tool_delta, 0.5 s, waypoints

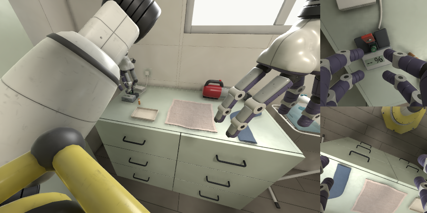R 302 226 263, 0 100 0, -99 0 -17, 202, tips 29 -117 235, 29 116 235, -29 116 235, -29 -116 235. L -257 398 826, 0 100 -1, 79 0 -61, 44, tips 29 35 235, 29 -35 235, -29 -35 235, -29 35 234. Camera 1348, 0 57 82, 100 0 0

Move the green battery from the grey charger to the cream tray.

R500500500i500500500m500500500r500500500 L502499537500500500482t500490500i500509500m500509500r500491500
